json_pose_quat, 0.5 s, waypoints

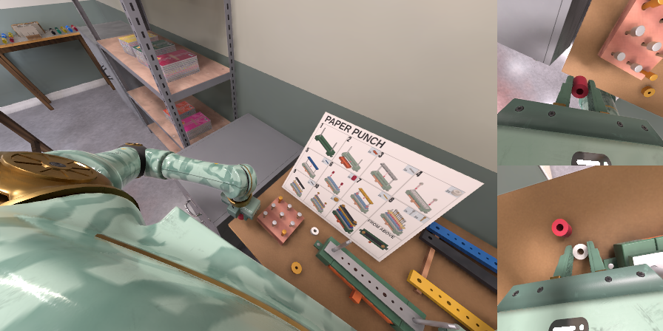R 223 -436 21, -44 11 -89, 24 97 0, 27. L 265 177 109, 1 -1 -100, 0 -100 1, 27. Base. Camera 90 40 654, 53 33 -78, 53 -85 0
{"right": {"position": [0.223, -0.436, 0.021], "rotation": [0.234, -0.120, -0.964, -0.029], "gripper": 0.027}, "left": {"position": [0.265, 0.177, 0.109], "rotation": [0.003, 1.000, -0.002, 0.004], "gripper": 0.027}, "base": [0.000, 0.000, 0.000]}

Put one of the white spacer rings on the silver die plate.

{"right": {"position": [0.243, -0.411, 0.162], "rotation": [0.231, -0.211, -0.948, -0.049], "gripper": 0.019}, "left": {"gripper": 0.019}}
